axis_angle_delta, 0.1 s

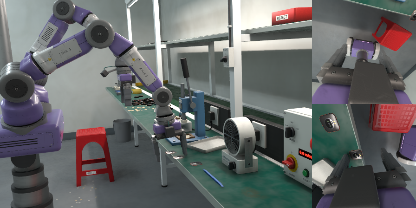R 538 -238 14, 10 0 -99, -99 1 -10, 94. L 427 47 184, 0 0 -100, 0 -100 0, 94. Camera 225 -1368 397, 23 96 -16, 97 -24 -6

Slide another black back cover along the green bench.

right position: 0.0 -0.1 -0.7; rotation: 0.26 -0.16 0.95 1.5
left position: 0.0 0.0 0.0
